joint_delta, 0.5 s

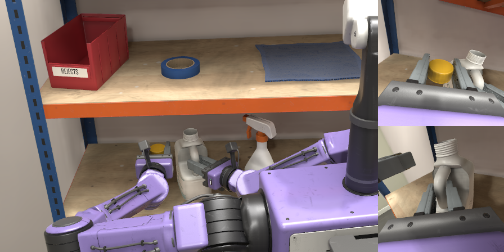R joints 90 -15 54 64 -29 52 122, 614 248 973, 78 62 -6, 62 -79 -1, 25. L joints 37 80 122 114 -54 35 114, 619 352 1031, 99 -12 1, -12 -99 0, 47. Torso joints 759. Camera -707 340 1807, 88 -5 -47, -9 -99 -6

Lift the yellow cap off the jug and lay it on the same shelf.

R501500498503497504497494 L424471430351113561833490
